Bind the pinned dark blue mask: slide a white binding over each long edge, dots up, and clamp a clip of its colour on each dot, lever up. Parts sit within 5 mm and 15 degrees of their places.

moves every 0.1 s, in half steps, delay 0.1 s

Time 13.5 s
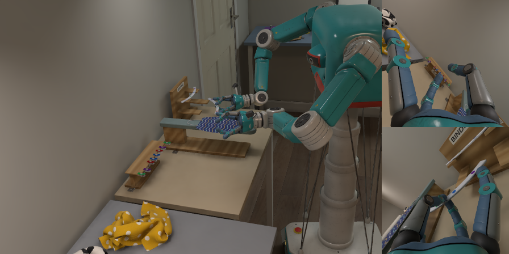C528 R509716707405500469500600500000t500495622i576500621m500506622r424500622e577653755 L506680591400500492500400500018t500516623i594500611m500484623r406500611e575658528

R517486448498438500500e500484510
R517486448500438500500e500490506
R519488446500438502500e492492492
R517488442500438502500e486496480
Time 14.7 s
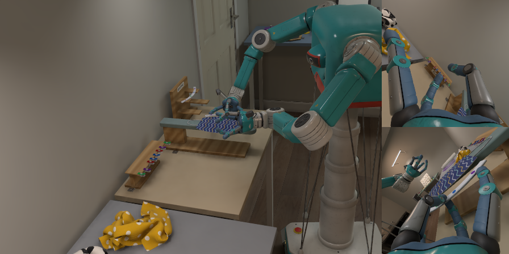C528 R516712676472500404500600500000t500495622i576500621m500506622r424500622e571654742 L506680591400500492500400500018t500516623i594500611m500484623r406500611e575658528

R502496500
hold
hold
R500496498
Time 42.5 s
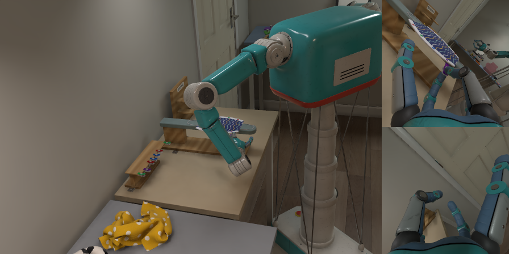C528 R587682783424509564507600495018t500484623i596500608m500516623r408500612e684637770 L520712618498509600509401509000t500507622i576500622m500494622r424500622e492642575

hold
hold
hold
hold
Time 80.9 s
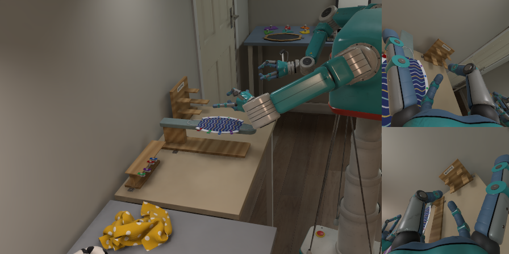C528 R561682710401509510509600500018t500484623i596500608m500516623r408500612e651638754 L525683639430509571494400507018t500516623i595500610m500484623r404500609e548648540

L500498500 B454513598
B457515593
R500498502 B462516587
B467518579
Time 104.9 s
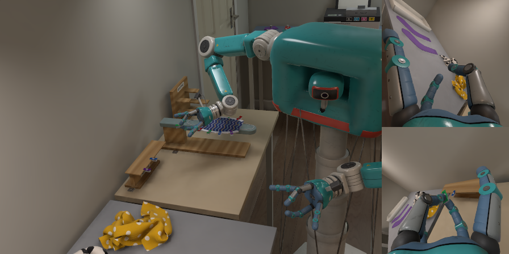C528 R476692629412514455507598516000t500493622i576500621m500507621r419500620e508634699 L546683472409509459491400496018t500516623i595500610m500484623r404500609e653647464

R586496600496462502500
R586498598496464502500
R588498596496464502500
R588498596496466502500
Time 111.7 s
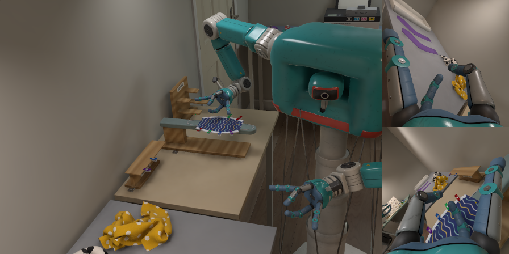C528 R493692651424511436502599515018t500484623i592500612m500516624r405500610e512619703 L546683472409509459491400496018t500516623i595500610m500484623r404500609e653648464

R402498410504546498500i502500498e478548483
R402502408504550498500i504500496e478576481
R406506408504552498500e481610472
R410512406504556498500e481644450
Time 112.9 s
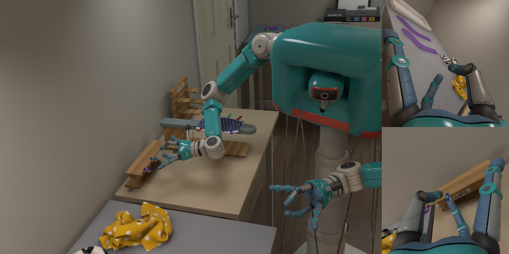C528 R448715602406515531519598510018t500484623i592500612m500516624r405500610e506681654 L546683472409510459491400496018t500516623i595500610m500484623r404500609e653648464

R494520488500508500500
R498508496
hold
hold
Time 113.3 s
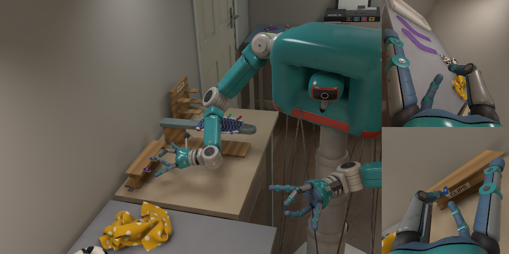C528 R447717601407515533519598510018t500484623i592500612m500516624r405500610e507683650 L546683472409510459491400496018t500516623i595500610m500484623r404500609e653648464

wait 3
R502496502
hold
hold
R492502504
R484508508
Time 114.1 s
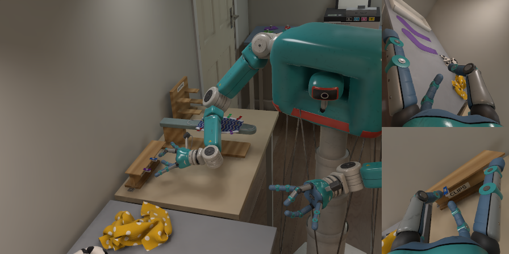C528 R446718601407515533519598510018t500484623i592500612m500516624r405500610e507683650 L546683472409510459491400496018t500516623i595500610m500484623r404500609e653648464

R478508509
R476506509
R482502508
R488500506t500505500m500495500r499500499
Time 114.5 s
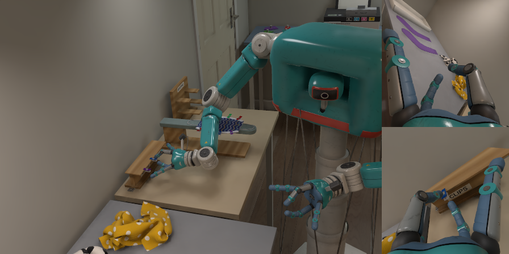C528 R441720603407515533519598510018t500484623i592500612m500516624r405500610e506682650 L546683472409510459491400496018t500516623i595500610m500484623r404500609e653648464

R494498504m500494500
R496498502t500505500m500494500
Rt500505500m500493499
Rt500501499m500493499
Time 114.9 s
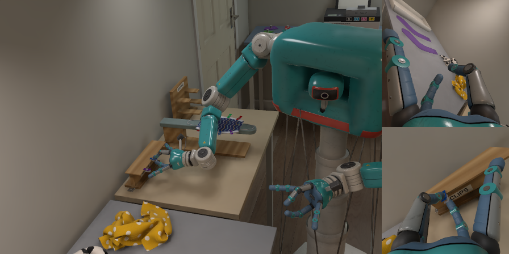C528 R440720603407515533519598510008t500489624i592500612m500511624r406500610e506682650 L546683472409510459491400496018t500516623i595500610m500484623r404500609e653648464

Rt500505497m500492496
Rt500515491i502500498m500479486r501500500
Rt500523483i499500500m500469473r503500502
Rt500526481i497500502m500467469r505500504
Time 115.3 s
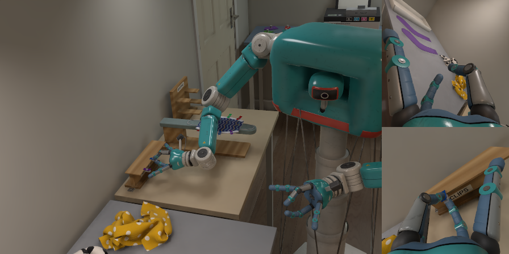C528 R440720603407515533519598510000t500492622i590500614m500506622r410500614e506682650 L546683472409510459491400496018t500516623i595500610m500484623r404500609e653648464

Ri496500503m500468471r505500503
R502496500m500470474r503500502
R506496500i499500501r502500501
R512496498
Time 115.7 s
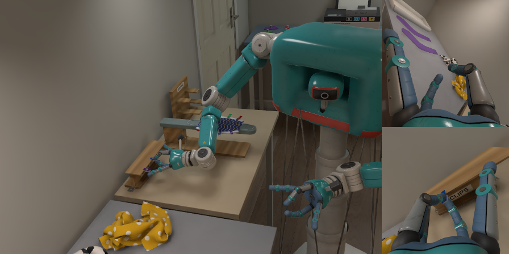C528 R441720603407515533519598510000t500492622i585500618m500506621r417500619e506682650 L546683472409510459491400496018t500516623i595500610m500484623r404500609e653648464

R520498494
R526496493
R530486497500496500500
R530472505498490500500
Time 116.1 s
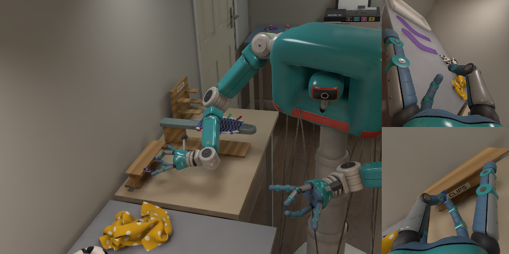C528 R446719602407515532520598510000t500492622i585500617m500506621r419500620e507683651 L546683472409510459491400496018t500516623i595500610m500484623r404500609e653648464

R524450521498484500500
R517430534498476500500
R515416552498464500500
R516414566496456502500
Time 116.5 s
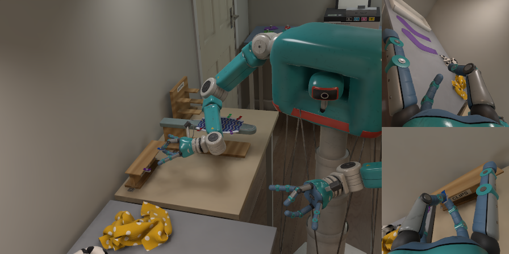C528 R450705608402516514518598512000t500492622i585500617m500506621r419500620e504673670 L546683472409509459491400496018t500516623i595500610m500484623r404500609e653648464

R524428577496450502500e493362632
R534444581496444502500
R546462587496442502500
R556476593496442502500
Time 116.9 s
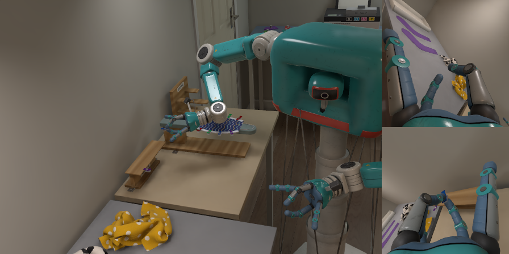C528 R460693628407515467510598516000t500492622i585500617m500506621r419500620e505639695 L546683472409509459491400496018t500516623i595500610m500484623r404500609e652648464

R566488598496442502500
R572494598496444502500
R578496598496446502500i499500500m500471475r497500498
R582496596494446500500
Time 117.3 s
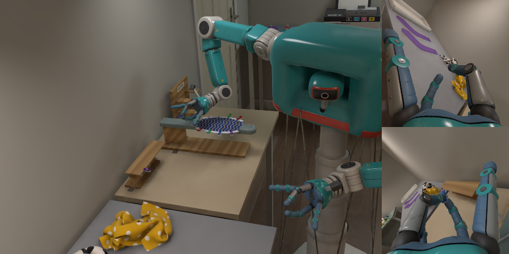C528 R477692648428513432502599516000t500492622i584500618m500506621r419500620e509615699 L546683472409509459491400496018t500516623i595500610m500484623r404500609e652648464

R586498598494450500500
R586500598496454502500i496500502
R584504596496456502500i495500503
R582506596496458500500
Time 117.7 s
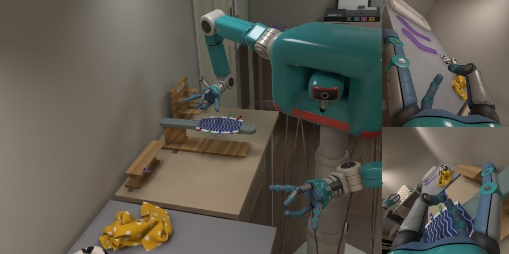C528 R493693666452511413497599514000t500492622i582500619m500506621r419500620e512615703 L546683472409509459491400496018t500516623i595500610m500484623r404500609e653648464

R576516590496462500500i496500502
R568526578496468502500
R551542555498476502500
R533556537500484500500i498500501
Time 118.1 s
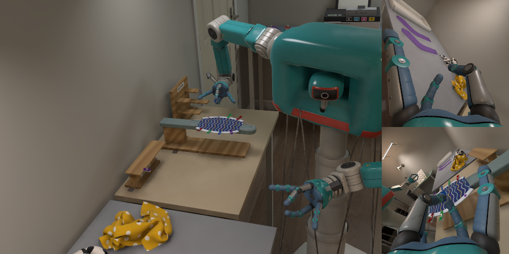C528 R509701684476509403494599511000t500492622i577500621m500506621r419500620e520627709 L546683472409509459491400496018t500516623i595500610m500484623r404500609e653648464

R516560512500492500500e520568506
R504556496500496500500
R498538490
R498520490
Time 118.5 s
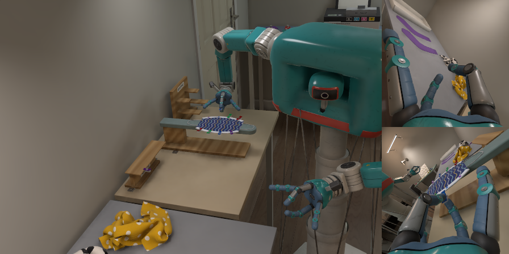C528 R510711684480509403494599510000t500492622i576500622m500506621r418500620e523639709 L546683472409510459491400496018t500516623i595500610m500484623r404500609e653648464

R498506494
hold
hold
R500498500
hold
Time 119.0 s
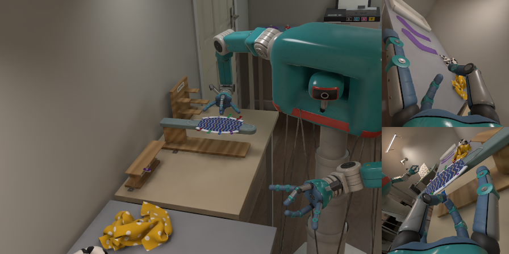C528 R510712683479509403494599511000t500492622i576500622m500506621r418500620e523639709 L546683472409509459491400496018t500516623i595500610m500484623r404500609e653648464

hold
R500498500
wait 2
R500498498t500524481m500471476
R500498494
R498498492500502500500
R498498490
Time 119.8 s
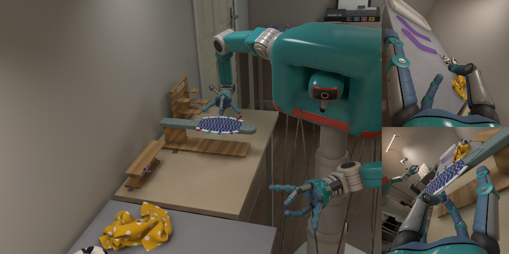C528 R510712681478509403494599511000t500493622i576500622m500506622r418500619e523639709 L546683472409509459491400496018t500516623i595500610m500484623r404500609e653648464

R498498490
R498498490500502502500
R498498490
R498498490500502500500
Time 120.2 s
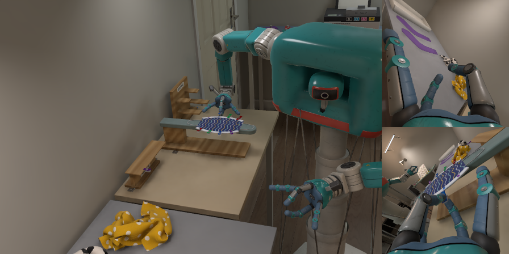C528 R509712679477509403493599511000t500493622i576500622m500506622r418500619e523638709 L546683472409509459491400496018t500516623i595500610m500484623r404500609e653648464

R498498490
R498498490
R498498490
R498498490
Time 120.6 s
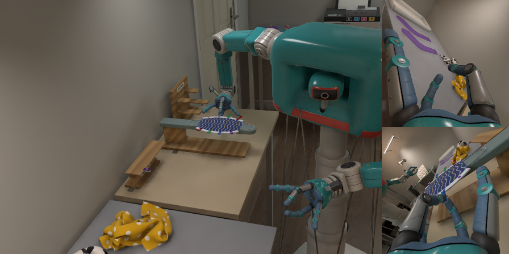C528 R509712677477509403493599511000t500493622i576500622m500506622r418500619e522638709 L546683472409509459491400496018t500516623i595500610m500484623r404500609e653648464

R496498490
R496498490
R498498490
R500498492
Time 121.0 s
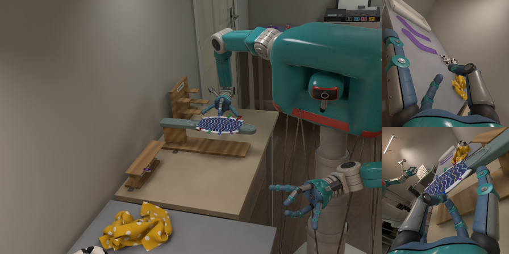C528 R508712675477509403493599511000t500493622i576500622m500506622r418500619e521637708 L546683472409509459491400496018t500516623i595500610m500484623r404500609e653648464

R500498494
hold
Rt500513492m500484490r499500499
R500498500t500501500m500499500r499500500
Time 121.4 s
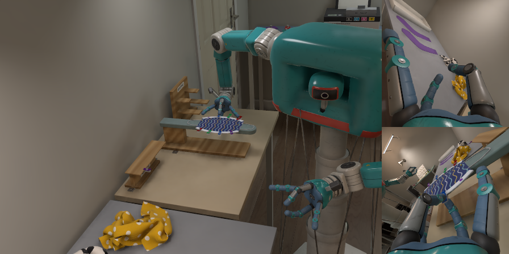C528 R508712674477509403493599511000t500493622i576500622m500506622r418500619e521637708 L546683472409509459491400496018t500516623i595500610m500484623r404500609e653648464

Rt500498500m500501500
Rt500498499m500501499r499500499
Rt500498499m500501498
Rt500493499i506500497m500508499r496500497
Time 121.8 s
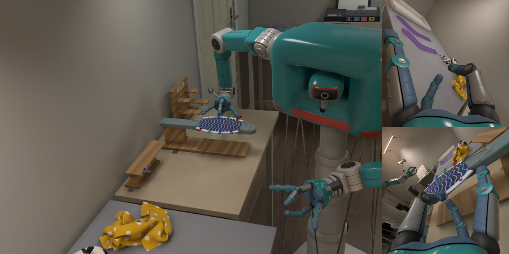C528 R508712674477509403493599511009t500488622i576500622m500510622r418500619e521637708 L546683472409509459491400496018t500516623i595500610m500484623r404500609e653648464

Rt500489500i512500493m500512500r491500494
Rt500491501i514500491r489500492
Rt500496501i514500491m500506501r490500493
R502498502i510500492
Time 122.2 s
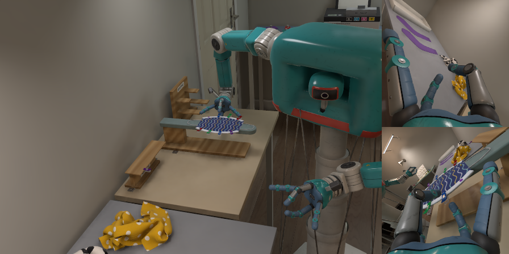C528 R508712674477509403493599511028t500479623i589500614m500521622r408500613e521637708 L546683472409509459491400496018t500516623i595500610m500484623r404500609e653648464

R502498506i507500495
R504498514r497500497
R507498524i502500498
R507490530t500505500m500496500
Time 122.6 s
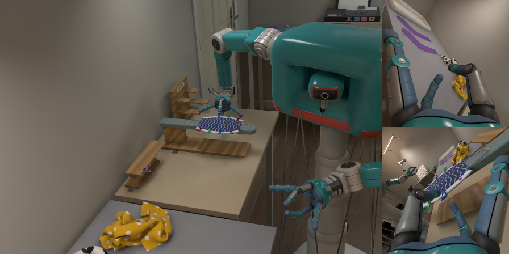C528 R509712678477509403494599511028t500479623i595500609m500521623r404500609e522638709 L546683472409509459491400496018t500516623i595500610m500484623r404500609e653648464

R507476530498502500500
R501458522m500495500
R496440508500504500500t500505498i500500501m500492497r501500501
R482432484502510500500t500501500i501500500m500498500r499500500
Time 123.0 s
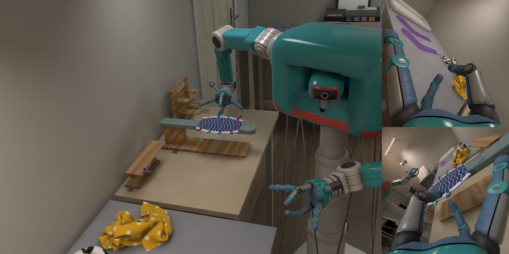C528 R509702681474509404494599511016t500486622i596500608m500515622r404500609e521631709 L546683472409509459491400496018t500516623i595500610m500484623r404500609e653648464

R463436455502516500500t500499501
R446450431500524500500t500498501
R432470412500530500500
R424482402502536500500
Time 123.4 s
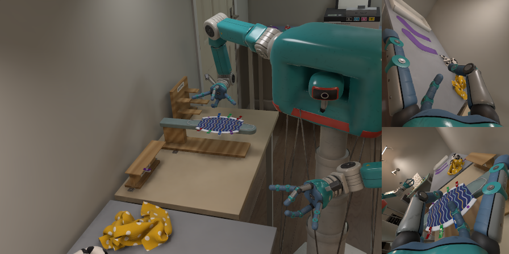C528 R498693668459510409496599512018t500484623i596500609m500515623r405500609e513617704 L546683472409509459491400496018t500516623i595500610m500484623r404500609e652648464

R420490398504538500500
R420494398504540500500
R418496398502542498500
R418498398502544498500
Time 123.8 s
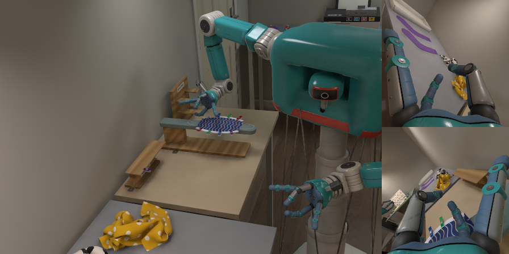C528 R479692645433512426501599515018t500484623i595500609m500515623r405500610e509615700 L546683472409510459491400496018t500516623i595500610m500484623r404500609e653648464

R418498398504546500500
R420500396504550500500
R424506394504554498500e483624476
R430516394504556498500
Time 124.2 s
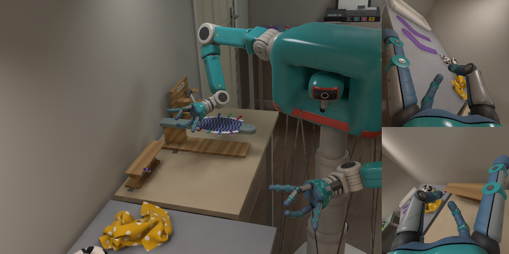C528 R461692623411513456507599515018t500484623i595500609m500515623r405500610e506634697 L546683472409509459491400496018t500516623i595500610m500484623r404500609e653647464

R436526396506556498500
R446538401506554498500
R458546405504550498500
R470556413504546498500
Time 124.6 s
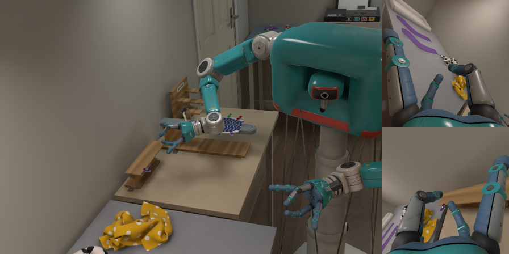C528 R448700602401514495514598514018t500484623i595500609m500515623r405500610e503669673 L546683472409510459491400496018t500516623i595500610m500484623r404500609e653647464

R478560421504544498500
R484558430502538498500
R487552440502532498500
R489540456502526498500
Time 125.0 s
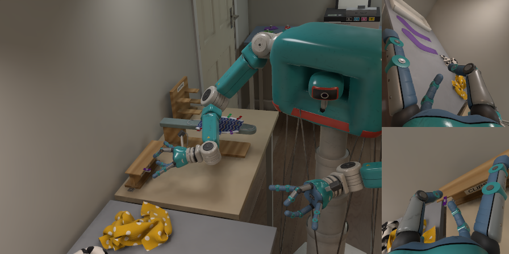C528 R443714585405515527519598511018t500484623i595500609m500515623r405500610e506683642 L546683472409510459491400496018t500516623i595500610m500484623r404500609e653647464

R493526472500518500500
R496514486500510500500
hold
hold
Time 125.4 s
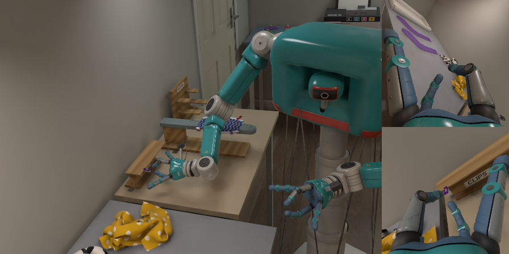C528 R442717582407515534520598509018t500484623i595500609m500515623r405500610e508684631 L546683472409510459491400496018t500516623i595500610m500484623r404500609e653647464

R502498502
hold
hold
R494504504
R484508508
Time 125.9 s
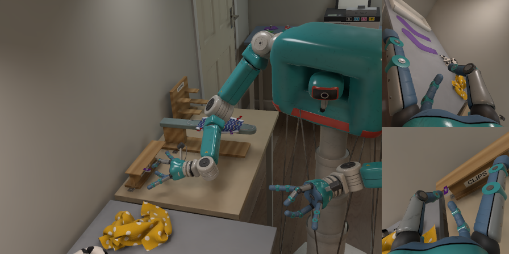C528 R441718583407516534520598509018t500484623i595500609m500515623r405500610e508684631 L546683472409510459491400496018t500516623i595500610m500484623r404500609e652647464

R478508509
R476506511
R482504510
R488500506t500504500m500496500r499500499
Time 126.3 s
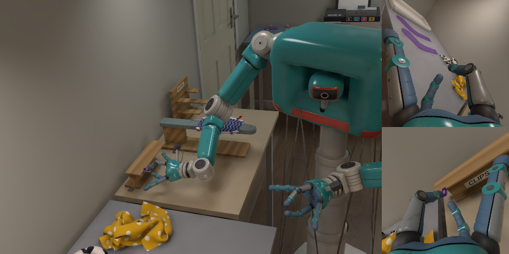C528 R437720585407516534520598509018t500484623i595500609m500515623r405500610e507684630 L546683472409510459491400496018t500516623i595500610m500484623r404500609e652647464

R494498504t500505500
R496496502t500505500m500495500
Rt500505500m500495500
Rt500499500m500495500
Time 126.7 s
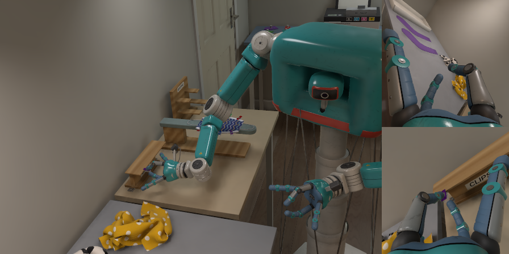C528 R435720585407516534520598509010t500488623i595500609m500512623r405500610e507683630 L546683472409510459491400496018t500516623i595500610m500484623r404500609e653647464

Rm500495500
Rt500506497m500492496
Rt500518490i498500501m500481486r501500501
Rt500525483i496500504m500470473r503500503
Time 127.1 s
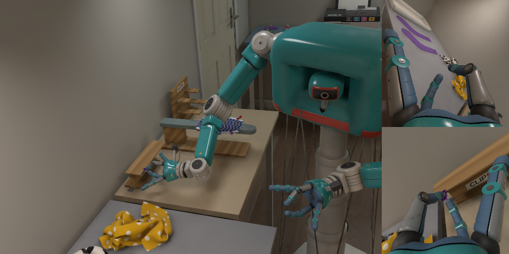C528 R435720585407516534520598509006t500489623i595500609m500508623r405500610e507683630 L546683472409510459491400496018t500516623i595500610m500484623r404500609e653647464

Rt500525481i494500505m500468470r506500505
Rt500523483i494500504m500469473r507500505
Ri495500504m500471475r506500504
R504498500i495500503r504500503
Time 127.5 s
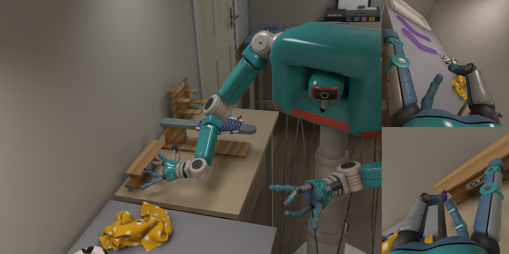C528 R435720585407516534520598509000t500492622i588500615m500506620r412500615e507683630 L546683472409510459491400496018t500516623i595500610m500484623r404500609e653647464

R508498498i495500504r506500504
R516498496
R524498495i496500502m500472476r503500502
R528492497500496500500t500523483i499500501r501500501
